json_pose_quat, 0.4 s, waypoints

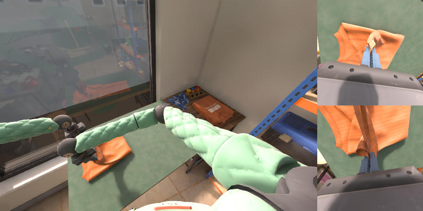R 496 326 157, 9 -17 -98, 45 -87 19, 4. L 671 419 158, 9 -18 -98, 45 -87 20, 4. Base. Head -12 43. Camera 146 -7 882, 71 -15 -69, -20 -98 1
{"right": {"position": [0.496, 0.326, 0.157], "rotation": [0.094, 0.967, 0.236, 0.022], "gripper": 0.004}, "left": {"position": [0.671, 0.419, 0.158], "rotation": [0.098, 0.966, 0.236, 0.025], "gripper": 0.004}, "base": [0.000, 0.000, 0.000], "head": [-0.203, 0.751]}

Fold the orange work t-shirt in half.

{"right": {"position": [0.482, 0.352, 0.104], "rotation": [0.095, 0.967, 0.236, 0.023], "gripper": 0.001}, "left": {"position": [0.658, 0.445, 0.105], "rotation": [0.109, 0.965, 0.236, 0.026], "gripper": 0.002}, "base": [0.000, 0.000, 0.001], "head": [-0.205, 0.751]}
